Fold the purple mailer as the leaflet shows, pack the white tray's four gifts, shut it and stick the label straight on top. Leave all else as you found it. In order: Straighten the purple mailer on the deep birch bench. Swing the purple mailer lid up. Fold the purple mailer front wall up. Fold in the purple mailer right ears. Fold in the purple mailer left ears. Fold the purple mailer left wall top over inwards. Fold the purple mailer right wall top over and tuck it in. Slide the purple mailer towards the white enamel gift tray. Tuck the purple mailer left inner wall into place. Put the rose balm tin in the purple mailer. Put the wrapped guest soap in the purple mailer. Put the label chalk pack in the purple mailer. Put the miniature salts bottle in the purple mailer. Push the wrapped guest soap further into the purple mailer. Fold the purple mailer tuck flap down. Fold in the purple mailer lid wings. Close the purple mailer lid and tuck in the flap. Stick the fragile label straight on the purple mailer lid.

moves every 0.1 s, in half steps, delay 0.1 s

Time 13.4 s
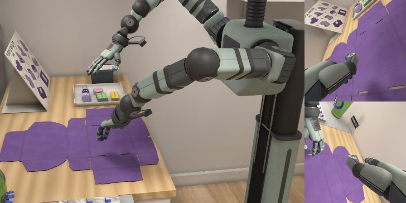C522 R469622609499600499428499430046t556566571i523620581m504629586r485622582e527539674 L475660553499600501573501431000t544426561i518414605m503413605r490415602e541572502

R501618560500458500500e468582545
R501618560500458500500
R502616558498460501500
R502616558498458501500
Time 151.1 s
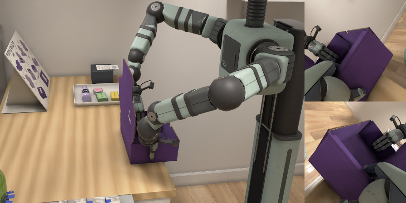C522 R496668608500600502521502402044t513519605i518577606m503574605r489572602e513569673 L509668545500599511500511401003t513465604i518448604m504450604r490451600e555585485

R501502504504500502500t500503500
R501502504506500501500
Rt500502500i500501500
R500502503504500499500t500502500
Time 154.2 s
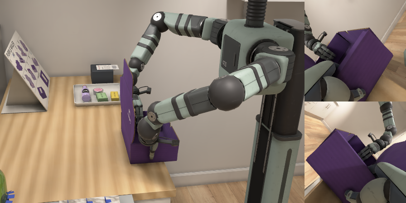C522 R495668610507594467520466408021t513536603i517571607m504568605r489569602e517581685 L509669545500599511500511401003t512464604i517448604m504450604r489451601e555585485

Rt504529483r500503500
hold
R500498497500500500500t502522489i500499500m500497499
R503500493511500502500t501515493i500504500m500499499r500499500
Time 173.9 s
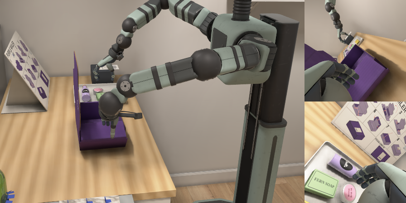C522 R453649684505600499400505494049t512509604i517571606m503571606r490570602e523562722 L475643545496598522519522404060t512497605i518424605m503424605r490424602e545576516

R493478439500434503500t500504500i500497500m500495500r500496500e491500491
R493480439497434502500t501500500m500499500
R496480439497434502500t501507499i500497499m500496499
R495478440498434504500t500501500i500498500m500498500
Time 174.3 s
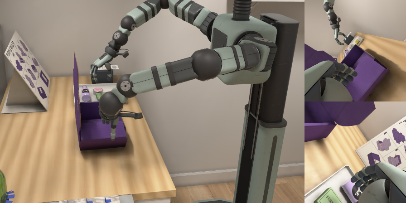C522 R452645673504600500411503454043t513512604i517568606m503567606r490567602e521561720 L475643545496598522519522404070t512502605i518420605m503420605r489419602e545576516

R495478440498434504500t500504500i500497500m500498500
R495480440498434501500t499498500i501500500
R495480437498434501500
R497488433495436503500t500498500i500501500
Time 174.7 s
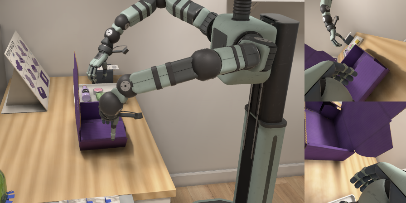C522 R450641660502600501444502417038t513514604i518565605m503565605r490566602e515559711 L475643545496598522519522404070t512503605i518420605m503420605r489419602e545576516

R498502428492436503500m500501500
R500514420490436502500 L494502499511496502500
R501522414487436502500 L483508497526492506500
R500532417487440499500 L478516493539488510500
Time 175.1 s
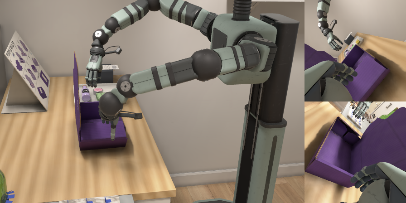C522 R449642644500600495488495401040t513513604i518566605m503566605r490566602e507565696 L474644545494596527520527406070t512503605i518420605m503420605r489419602e545580515

R499542425490446500500 L478516493541486510500
R501548446493460500500 L482522498540486511500
R502554472496480501500 L486528512541488513500
R501556492498494501500 L492536523540488516500
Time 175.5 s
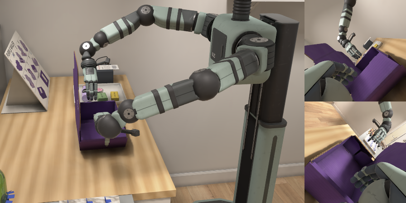C522 R448652629503599490523489403040t513513604i518566605m503566605r490566602e501579681 L468648545484584552525555420070t512503605i518420605m503420605r489419602e545597517

R501556502 L495542531539488514500
R500554503 L495540538534488513500
R498556501 L495532548527490510500
R500540500 L494516541517492507500
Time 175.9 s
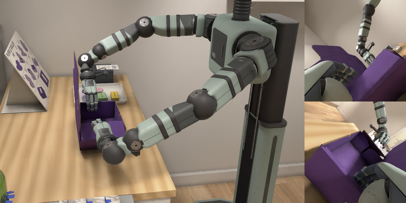C522 R448664629503599490524489403040t513513604i518566605m503566605r490566602e501591676 L466656552471565571525576440070t512503605i518420605m503420605r489419602e546613524

R503518500
R502500503501500502500
L505496504
Rm500499500
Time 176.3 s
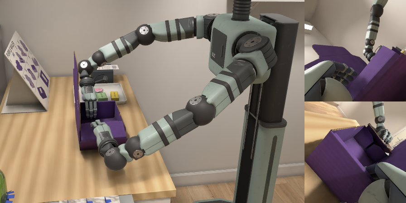C522 R447668629502599490524490403040t513513604i518566605m503566605r490566602e502593675 L465657555468560573524580445070t512503605i518420605m503420605r489419602e546615525

Rt500504500i500496500m500496500r500496500 L504498502
Rt500505500i500495500m500495500r500495500
Ri500495500m500495500r500495500
Rt500504500i500495500m500495500r500495500
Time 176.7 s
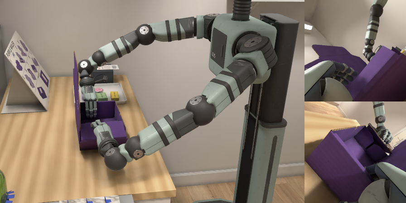C522 R447668629503599490524490403033t513516604i518562605m503562605r490563602e502593674 L465658556468560573524580445070t512503605i518420605m503420605r489419602e546615525

Rt500503500i500495500m500495500r500495500
Rt500503500i500495500m500495500r500495500
Rt500504500i500495500m500495500r500495500
Ri500495500m500495500r500495500
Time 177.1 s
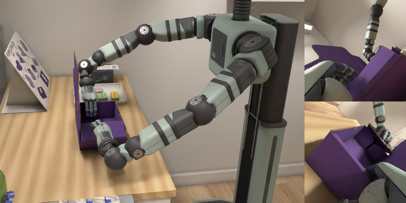C522 R447668629502599490524490403022t513520604i518555605m503555605r490556602e502593675 L465658556468560573524580445070t512503605i518420605m503420605r489419602e546615525

Rt500504500i500494500m500494500r500495500
Rt500504500i500494500m500494500r500495500
Rt500504500i500494500m500494500r500495500
Rt500504500i500494500m500494500r500495500
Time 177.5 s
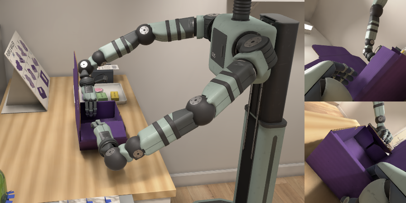C522 R447668629502599490524490403011t513525604i518549606m503548606r490550602e502593675 L465658556468560573524580445070t512503605i518420605m503420605r489419602e546615525

Rt500504500i500494500m500494500r500495500
Rt500501500m500499499r500494500
Rt500509497i500495497m501498498r500493500
Rt501517494i499492495m501496497
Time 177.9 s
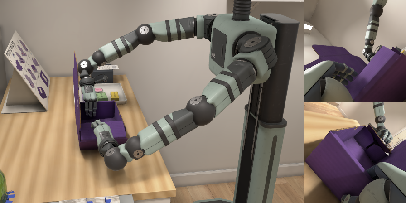C522 R447668629502599490524490403007t513526605i518544606m503545605r489544603e502593674 L465658555468560573524580445070t512503605i518420605m503420605r489419602e546615525

Rt502522491i499490494m501494497r500496498
Rt502521492r501494497
Ri499489496
Ri499488495r501496498
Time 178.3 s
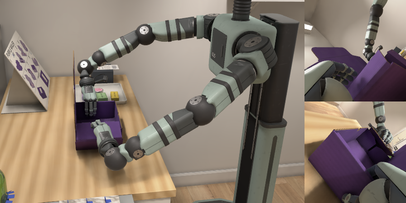C522 R447668629502599490524490403004t514528604i517545605m504544605r489542603e502593675 L465658556468560573524580445070t512503605i518420605m503420605r489419602e546615525

hold
hold
hold
hold
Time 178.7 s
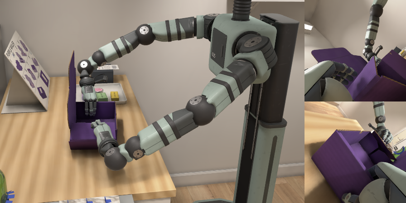C522 R447668629503599490524490403004t514528604i516545605m504544605r489542602e502593674 L465658556468560573524580445070t512503605i518420605m503420605r489419602e546615525

R507496503
hold
R507496503
hold
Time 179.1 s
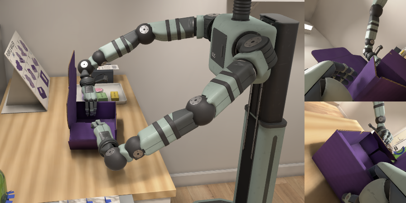C522 R448668629503599490524490403004t514528604i516545605m504544604r489542602e502593675 L465658556468560573524580445070t512503605i518420605m503420605r489419602e546615525

hold
Rt500520492 L503496505t500501500i500501500
L500496517t500497500i500504500m500504500r500504500
L497494531t500496500i500505500m500505500r500505500
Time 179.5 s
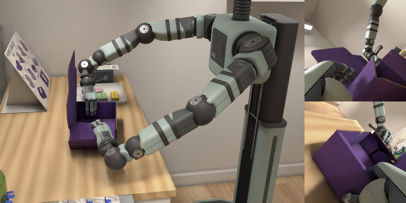C522 R448668629502599490524490403004t514528604i516545605m504544604r489542602e502592675 L465657557469560573524580445069t512502605i518421605m503420605r489420602e546615525

L497494537i500505500m500505500r500505500
L497490537497502500500t500497500i500504500m500504500r500504500
L497486537490510497500t500501500i500501500m500501500r500503500
L497484537484516494500t501492501i500504501m500502500r500505500
